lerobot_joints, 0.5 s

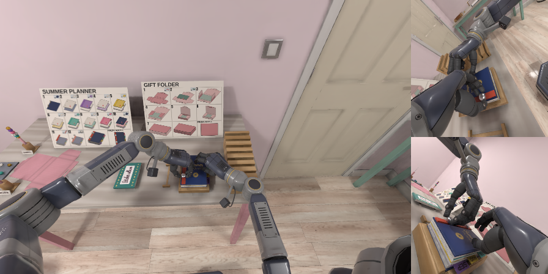R joints -39 6 39 82 87 -45 -93, 538 -19 77, 55 55 -63, 45 45 77, 23, tips 15 28 124, 24 66 126, 6 66 125, -10 40 66, -21 39 60. L joints 35 62 -85 78 88 -62 -48, 500 55 70, 0 1 -100, -13 99 1, 19, tips 16 -30 124, 24 -64 125, 6 -63 125, -10 -43 56, -22 -42 51. Torso joints 599. Base. Camera 114 -6 663, 71 -6 -70, -8 -100 0
{"right_j1.pos": -38.8, "right_j2.pos": 5.5, "right_j3.pos": 39.4, "right_j4.pos": 82.3, "right_j5.pos": 86.5, "right_j6.pos": -45.4, "right_j7.pos": -92.6, "right_grip.pos": 24, "right_thumb_x.pos": 15.0, "right_thumb_y.pos": 28.0, "right_thumb_z.pos": 124.4, "right_index_x.pos": 23.9, "right_index_y.pos": 66.5, "right_index_z.pos": 125.6, "right_middle_x.pos": 6.4, "right_middle_y.pos": 66.2, "right_middle_z.pos": 125.2, "right_ring_x.pos": -10.0, "right_ring_y.pos": 40.0, "right_ring_z.pos": 65.9, "right_little_x.pos": -21.0, "right_little_y.pos": 38.6, "right_little_z.pos": 59.7, "left_j1.pos": 35.4, "left_j2.pos": 62.3, "left_j3.pos": -85.4, "left_j4.pos": 77.6, "left_j5.pos": 88.4, "left_j6.pos": -61.5, "left_j7.pos": -48.2, "left_grip.pos": 20, "left_thumb_x.pos": 16.2, "left_thumb_y.pos": -29.7, "left_thumb_z.pos": 124.1, "left_index_x.pos": 23.8, "left_index_y.pos": -63.9, "left_index_z.pos": 125.3, "left_middle_x.pos": 6.0, "left_middle_y.pos": -63.4, "left_middle_z.pos": 124.7, "left_ring_x.pos": -10.5, "left_ring_y.pos": -42.8, "left_ring_z.pos": 55.8, "left_little_x.pos": -22.1, "left_little_y.pos": -42.3, "left_little_z.pos": 50.8, "t1.pos": 598.9, "forward.pos": 0.0, "left.pos": 0.0, "turn_left.pos": 0.0}

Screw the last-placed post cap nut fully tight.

{"right_j1.pos": -38.8, "right_j2.pos": 5.6, "right_j3.pos": 39.4, "right_j4.pos": 81.4, "right_j5.pos": 86.6, "right_j6.pos": -45.3, "right_j7.pos": -93.3, "right_grip.pos": 37, "right_thumb_x.pos": 14.1, "right_thumb_y.pos": 14.9, "right_thumb_z.pos": 125.3, "right_index_x.pos": 23.9, "right_index_y.pos": 66.2, "right_index_z.pos": 125.2, "right_middle_x.pos": 6.4, "right_middle_y.pos": 66.5, "right_middle_z.pos": 125.2, "right_ring_x.pos": -10.2, "right_ring_y.pos": 39.9, "right_ring_z.pos": 65.1, "right_little_x.pos": -20.6, "right_little_y.pos": 38.6, "right_little_z.pos": 59.7, "left_j1.pos": 39.7, "left_j2.pos": 52.7, "left_j3.pos": -87.8, "left_j4.pos": 96.4, "left_j5.pos": 38.6, "left_j6.pos": -61.7, "left_j7.pos": 24.7, "left_grip.pos": 22, "left_thumb_x.pos": 15.2, "left_thumb_y.pos": -28.5, "left_thumb_z.pos": 124.1, "left_index_x.pos": 23.8, "left_index_y.pos": -65.4, "left_index_z.pos": 125.2, "left_middle_x.pos": 6.0, "left_middle_y.pos": -64.7, "left_middle_z.pos": 124.7, "left_ring_x.pos": -10.4, "left_ring_y.pos": -40.3, "left_ring_z.pos": 63.5, "left_little_x.pos": -21.7, "left_little_y.pos": -40.1, "left_little_z.pos": 55.3, "t1.pos": 599.6, "forward.pos": 0.0, "left.pos": 0.0, "turn_left.pos": 0.0}
